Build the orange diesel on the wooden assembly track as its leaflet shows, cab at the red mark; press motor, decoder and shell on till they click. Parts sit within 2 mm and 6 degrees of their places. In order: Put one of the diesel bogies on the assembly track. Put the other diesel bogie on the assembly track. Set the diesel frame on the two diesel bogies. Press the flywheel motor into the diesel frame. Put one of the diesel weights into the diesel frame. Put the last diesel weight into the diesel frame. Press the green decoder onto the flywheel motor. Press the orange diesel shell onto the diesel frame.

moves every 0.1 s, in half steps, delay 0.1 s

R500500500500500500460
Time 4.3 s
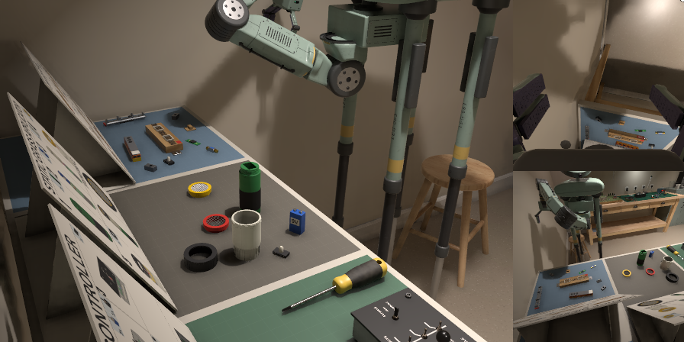C527 R515583656474597504555518419120e479557588

R497500493500498500460
R493498481501496502460e505500474
R481496462504490505460e513498445
R466496442506482509460e522502414
R452496424508476510460e535508389
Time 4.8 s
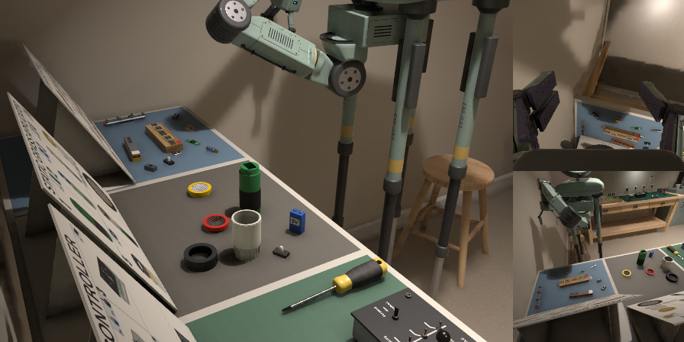C527 R511582649471595505560522424091e481557577

R446496414509472512460e548514371
R443496411510470513460e572508363
R442496409510470513460e598506357
R445496406512470513500e618508364
R451498405511468511500e629508382
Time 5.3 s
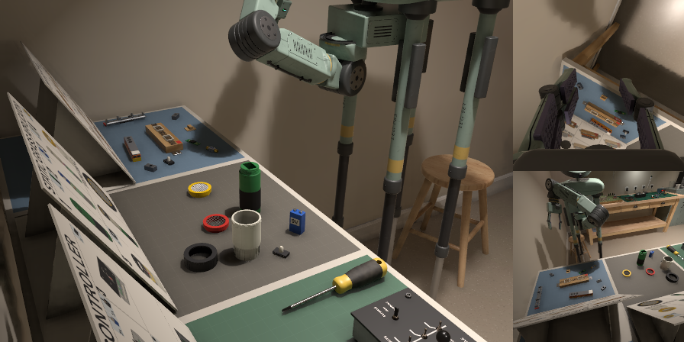C527 R496581624459591505575537445045e503561540

R458500400508468510500e642508396
R467500397507468506500e651508414
R477500393506466504500e650510434
R484502395504466505500e639510455
R489502392503466503500e627516467
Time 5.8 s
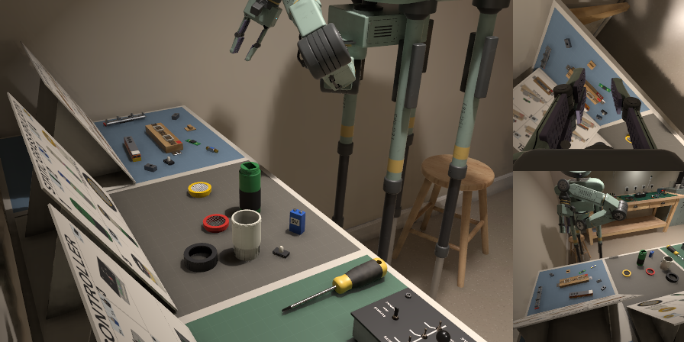C527 R488582596453588497586544473033e542564519

R497504396503466501500e617514481
R501504394500466500500e610512490
R506504396498466501500e609502504
R512504394496466501500e603500510
R514506395496466500500e581508509
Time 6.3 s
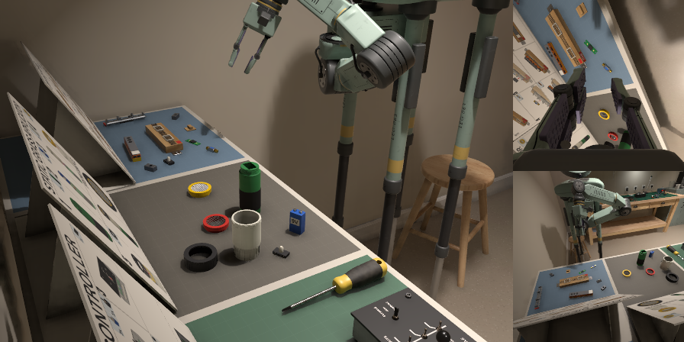C527 R489583567456588483589545501033e572566518

R516506399496468500500e580500517
R519508397494468500500e583494525
R522506399492468501500e566500521
R523506396493468503500e552512516
R521508397494468502500e540518510
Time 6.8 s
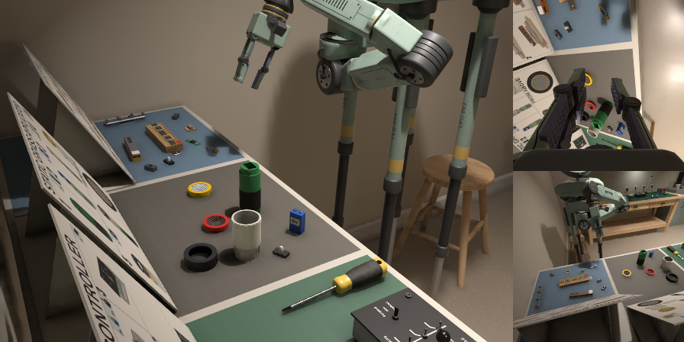C527 R494585540463587467585546525033e591568523

R523510396494468502500e536518509
R523512396495470504500e532520509
R521512397497472503500e529518508
R521516397499474503500e522518506
R519518397501476504500e517518504
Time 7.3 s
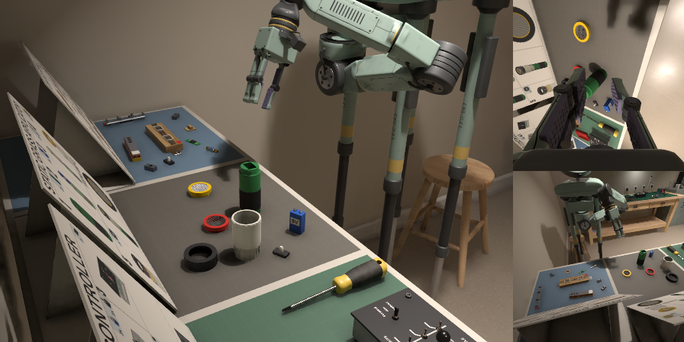C527 R501588511471585456574549546033e599574525

R520520395503476503500
R520522395505476502500
R519526397510478503500
R518528400513482501500e492520490
R516532401517486500500e482512488
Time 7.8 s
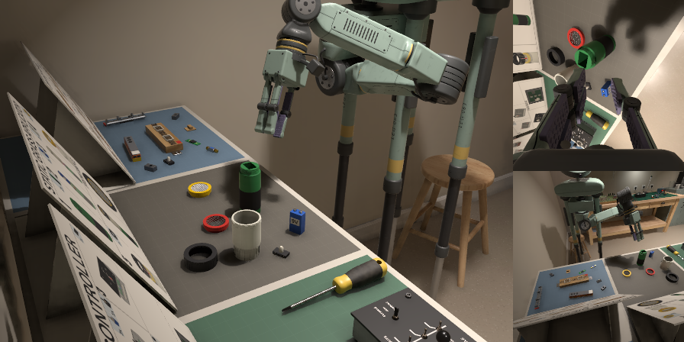C527 R507594484478588459562545564033e600580524

R514536402521488498500e472512483
R513540404526490496500e459512478
R513544409533492496500e444510473
R512546411535494495500e433508473
R511548409535494495500e412504468
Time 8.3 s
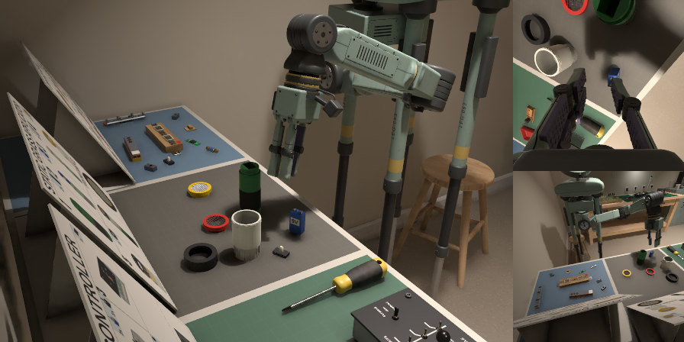C527 R512605458484597483557523579033e588583518

R508546417532496494500e403498474
R506542429528496495500
R504534445522496496500
R500526463513498495500
R494516481505500496500
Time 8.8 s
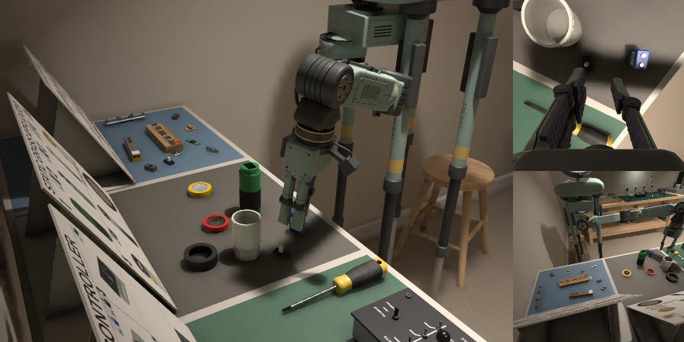C527 R515616440488599507555501584033e563582513

R495508493
R496502500500500500500
hold
hold
hold
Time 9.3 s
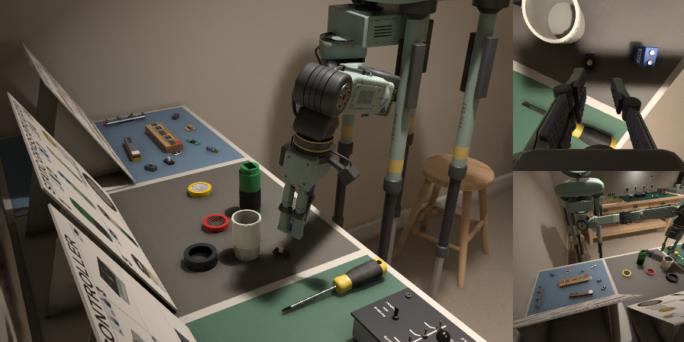C527 R515617439488599508555500584033e560582512

R490490497
R483482494
R478482494
R482490492
R490496496
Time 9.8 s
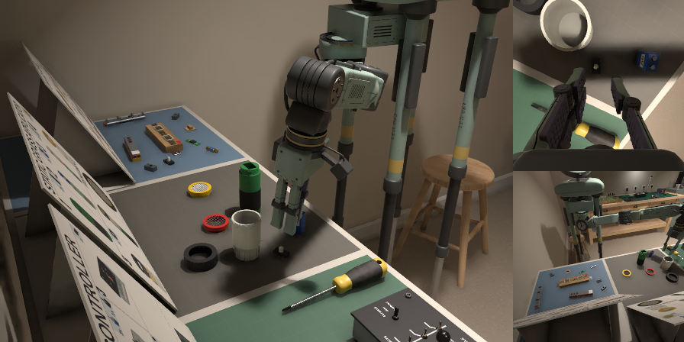C527 R511614438488599508555500584033e552579513

hold
hold
R500510500
R498518501
R496524501
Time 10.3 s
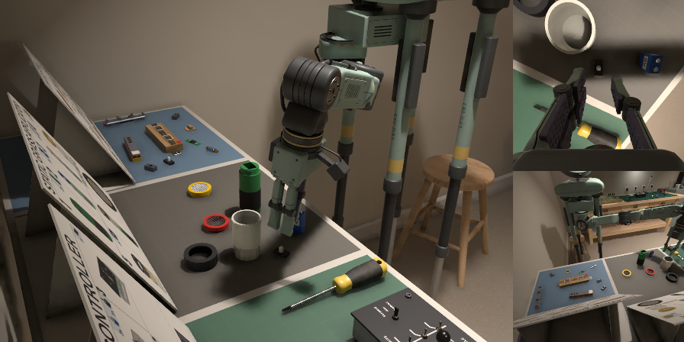C527 R510615438488599508555500584033e552580513

R497526503
R499528503
R496528501
R496528501
R496528501
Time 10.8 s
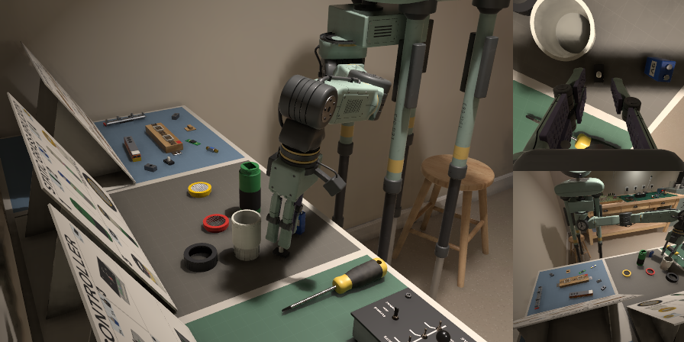C527 R509623439488599508555500584033e556585512

R498528501
R497528503e514514499
R497524503e515508500
R498518501
R500512500
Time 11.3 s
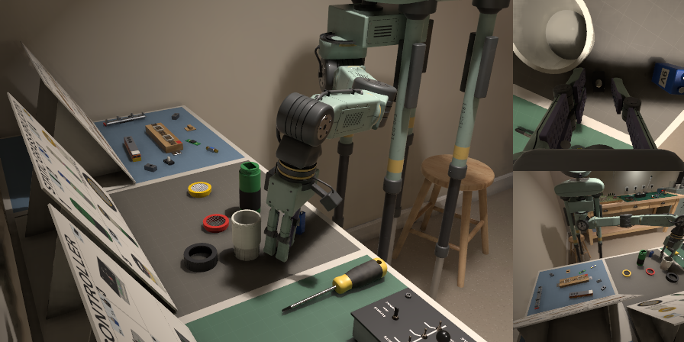C527 R509629439488599508555500584033e559588511

hold
hold
hold
R498500501498500501467
hold
hold
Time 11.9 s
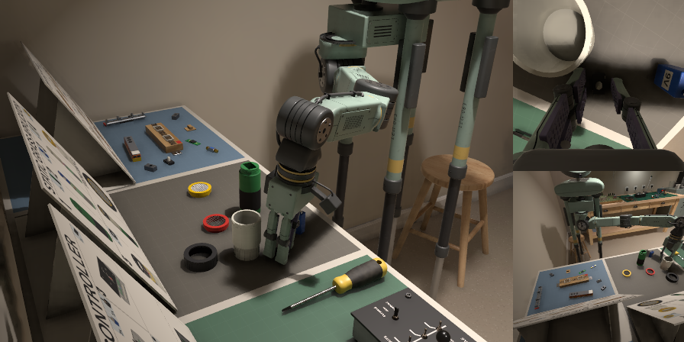C527 R509630439488599507555501584028e560589511

hold
hold
hold
hold
hold
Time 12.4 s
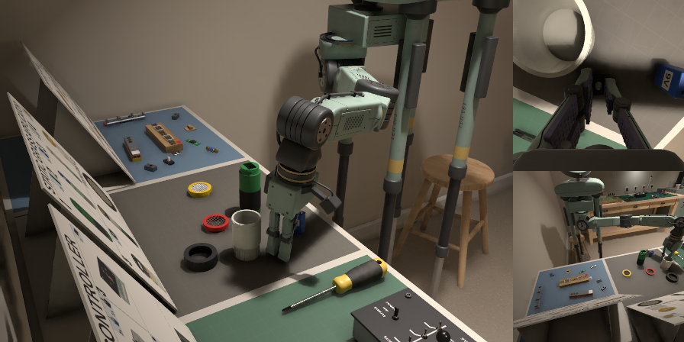C527 R509630439488599507555501584015e560589511

hold
hold
R501488497
R504474499
R505452502497500499500
R505440507494502500500
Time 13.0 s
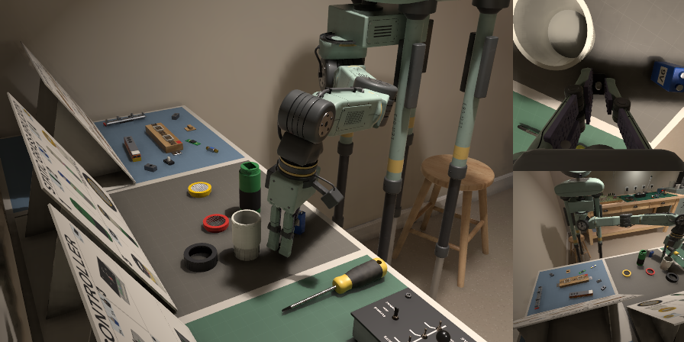C527 R509625439488599506555501584014e560586512

R501434523486502501500
R499438541480502504500
R498442555474502506500e602490517
R496444566469504508500e604490523
R493448574466504507500e592494526
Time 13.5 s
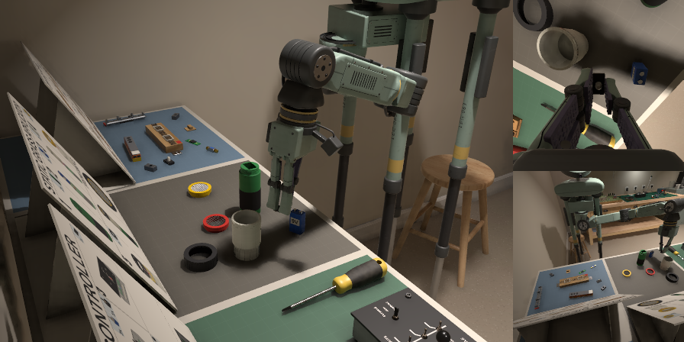C527 R509608451485598485556521580014e581582515

R492452577466504507500e578492527
R488458578468506506500
R483460587468508506500
R475464590473508507500
R468470592476508505500e520484513
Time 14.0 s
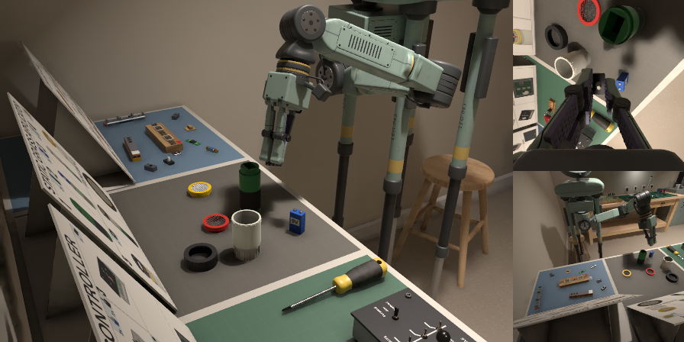C527 R505596473478587456558548566014e598581522

R460478594482510503500e507478508
R454484596488512503500e492478501
R450490595494512502500e478482494
R445496593501514502500e465484488
R441502588505514502500e457486485
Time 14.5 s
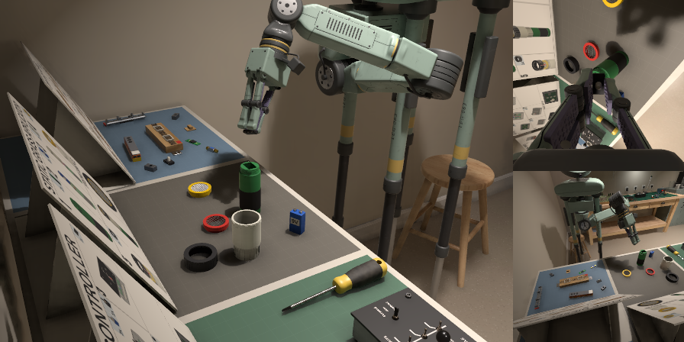C527 R493592498471581450563556554014e595575522

R437506590510516503500e448488482
R438510587512516502500e443492482
R436512584513516501500e437494482
R435516584514516499500e429492483
R433518585516514496500e423490486
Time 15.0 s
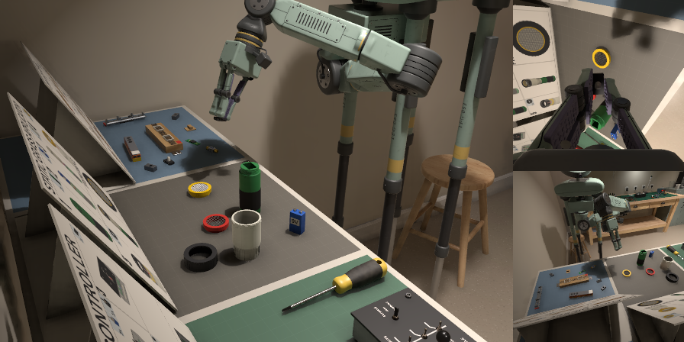C527 R475595522464586463570551550014e578572517

R434518582517514495500e418490490
R434522582519514493500e413494492
R433524581522512489500e405498495
R432528577525510486500e399500501
R431530571525508481500e396506505
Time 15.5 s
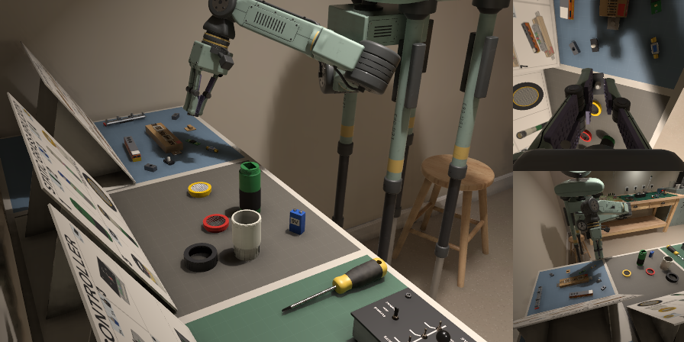C527 R457601543470594484580534550014e553570516

R438534561526508479500e400510510
R440540561527508476500e402518513
R443546557525506477500e408526517
R450554548522504480500e422534516
R463560536516504487500e445540509
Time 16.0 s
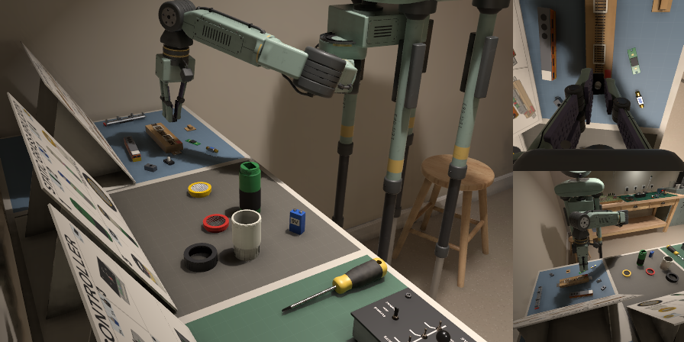C527 R441613559490599508587505549014e527575519

R480554519510502494500e473532502
R494540507
R501524502
hold
hold
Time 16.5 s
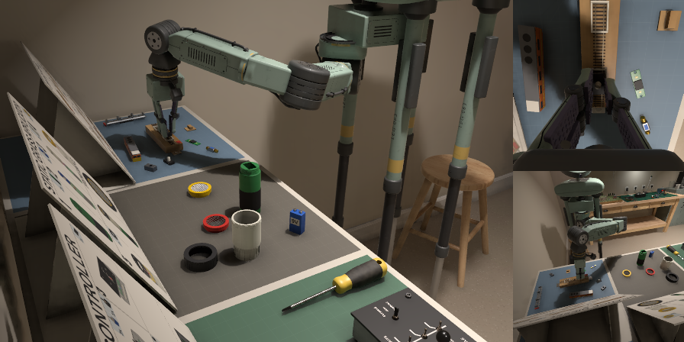C527 R439622562493599512587500549014e524581519

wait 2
R498500501
R498502501498502501500
R501504502
R501504502
R500506500
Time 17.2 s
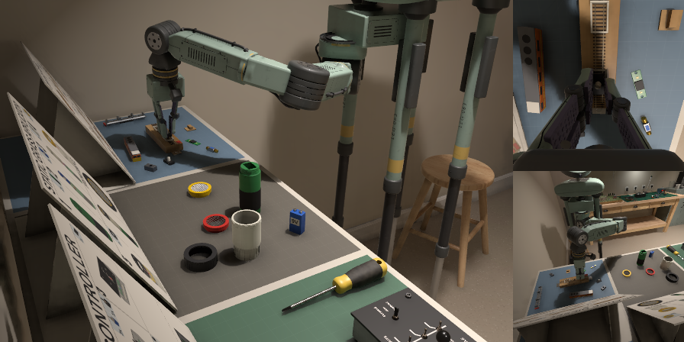C527 R439623562493599511588501548014e524581519

R500508500
R500508500
R500508500
hold
hold
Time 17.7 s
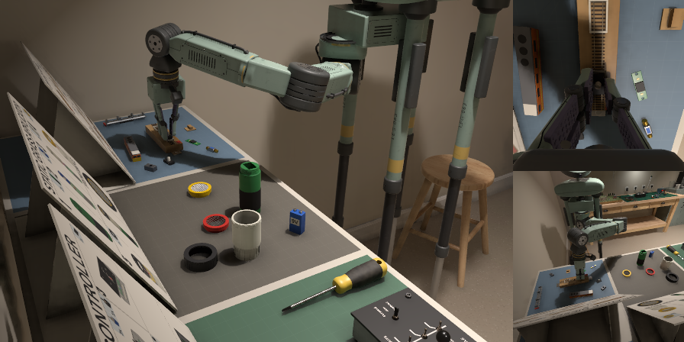C527 R439624562493599512588501548014e524582519

R500496500
R500490500
R500490500
hold
hold
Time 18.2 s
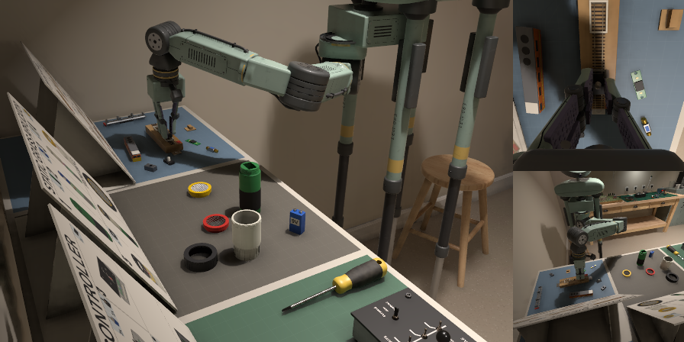C527 R439623562493599512588501548014e524581519

hold
R500500500501502502500
hold
R500500500501504502500
R500500500503504501500
R500502500503502501500
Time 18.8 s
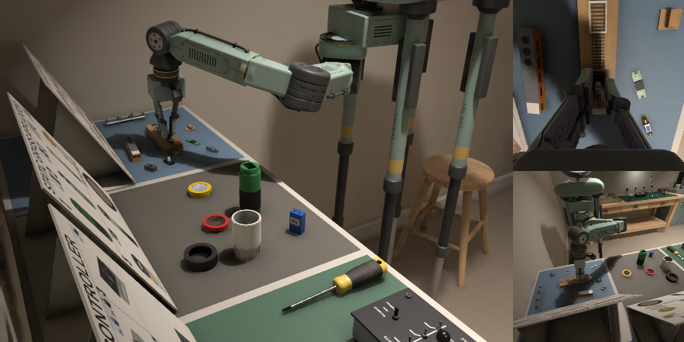C527 R439623562492599512589502546014e524582519

R500502500503502501500
R500500500501502504500
R500500500501502504500
R502500499503502501500
R502502499503504501500
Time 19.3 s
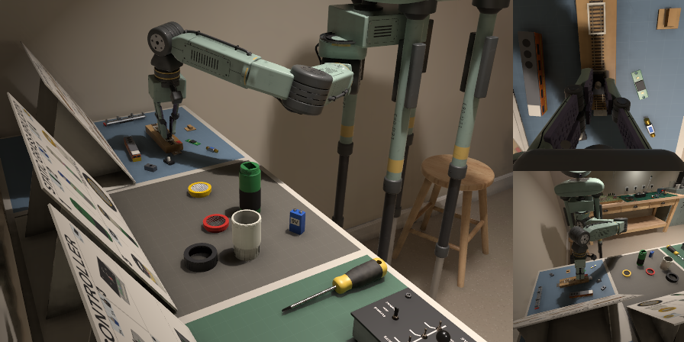C527 R439623562490598514590503544014e526584518

hold
R500500500503502501500
R500500500503502501500
R499500498501502502500
R500502500
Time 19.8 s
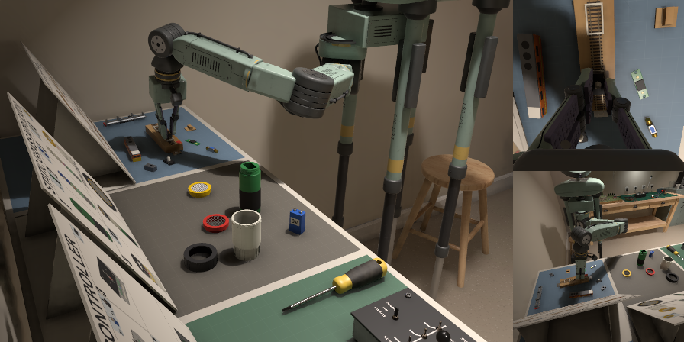C527 R439623562489598517591503542014e526585518

R500506500
R500508500
R500506500
R500504500
hold
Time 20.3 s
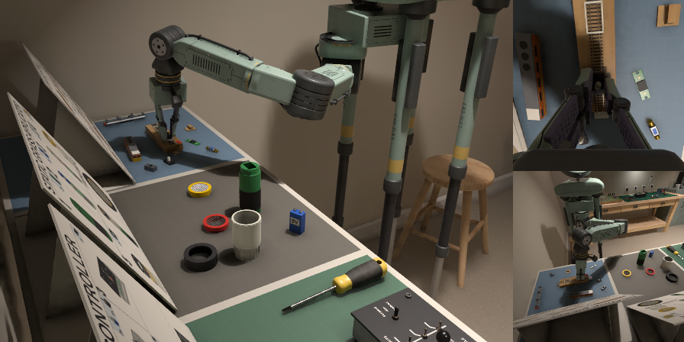C527 R439625562489598517591503542014e526586517

hold
R500502500500500500515
R500502500500500500512
hold
hold
hold
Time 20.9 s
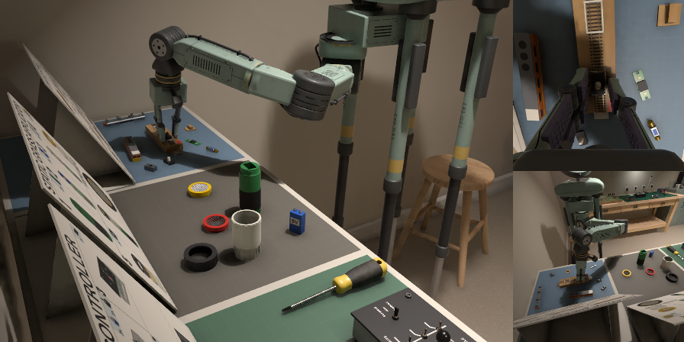C527 R439625562489598517591503542026e526586517

hold
R500492500500500500506
R500482500e501486502
R501472497e500476504
R501466493499498498500
R504466479495492498500
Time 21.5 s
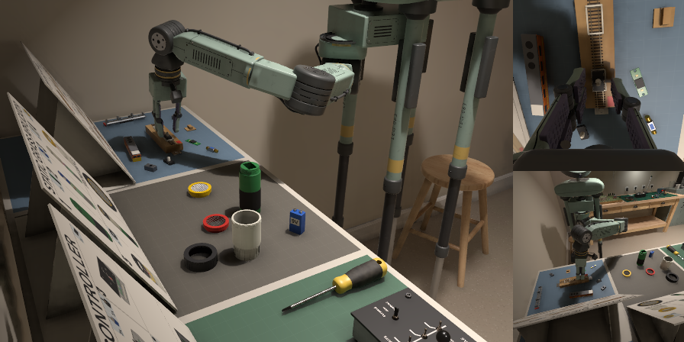C527 R439619561489598516591503542032e527582518

R510468460490484496500
R514480438486476493500
R513494424487474488500e512474502
R509512419488474487500e507482501
R505524421491474488500e504492500
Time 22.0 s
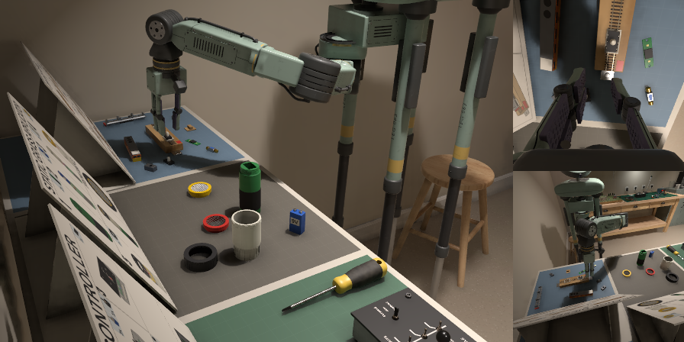C527 R442616544495600504580501560032e529576518

R503530438492480490500
R501528465493488494500
R499520487
R499510496
R500502500500500500500
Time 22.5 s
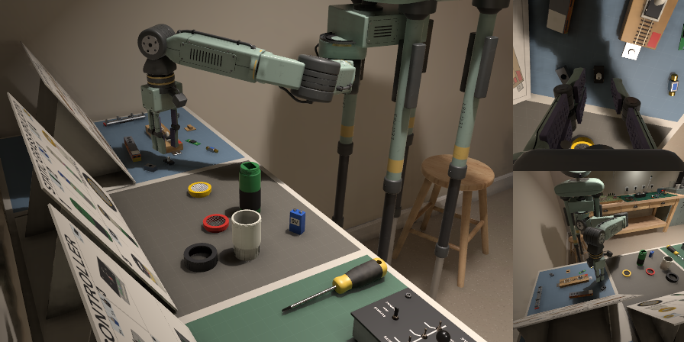C527 R442622535500600500574500568032e530577518

hold
hold
R500510500
R502522499
R502532499
R500536500
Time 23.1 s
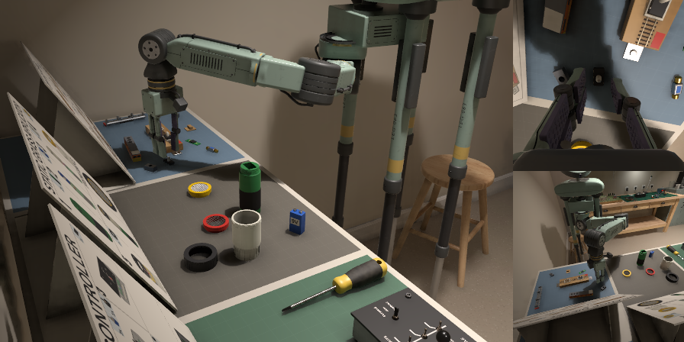C527 R442626535500600500574500568032e530579518

R500530500e501508497
R500520500
R500510500
hold
hold
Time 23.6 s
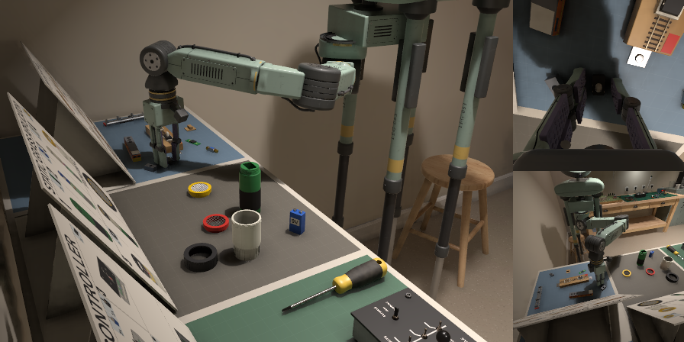C527 R442631535500600500574500568032e530581517

R500500500500500500468
hold
hold
hold
hold
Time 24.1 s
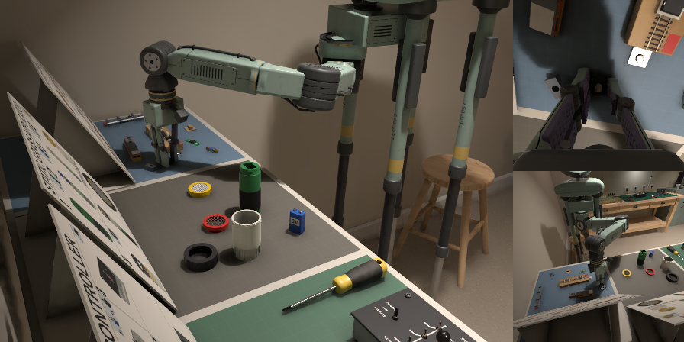C527 R442631536500600500574500568016e530581517

hold
hold
hold
hold
hold
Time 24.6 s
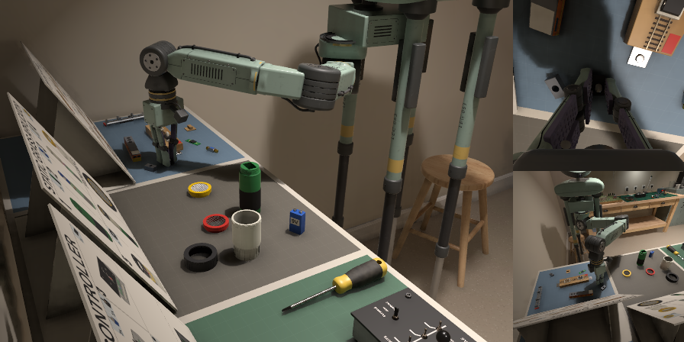C527 R442631536500600500574500568015e530581517

R500488500
R501472502
R498454512499502503500
R493444526497506508500
R485444553493510516500e497468510
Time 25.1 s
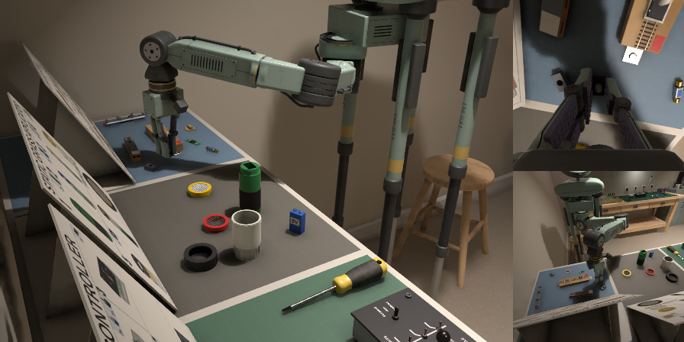C527 R442622538497600499575503566015e530577518

R477450578493512520500e494468511
R472462591493514520500e482474514
R471474594495514515500e468484517
R470492592499514503500e445488529
R469506594502514488500e425494539
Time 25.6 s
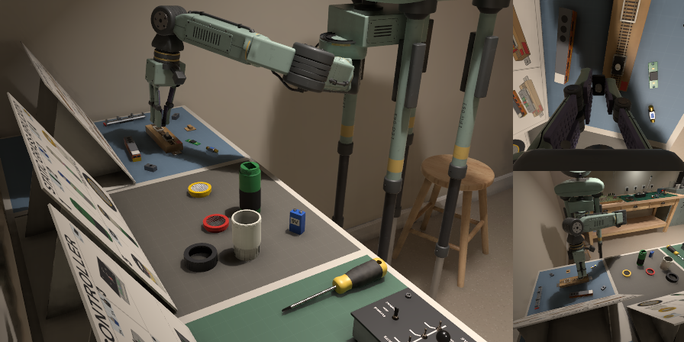C527 R434613562484599495581517556015e522571523

R469520590505514481500e416504544
R475526579506512478500e422508546
R485528553506508483500
R491528532504504490500
R496528512
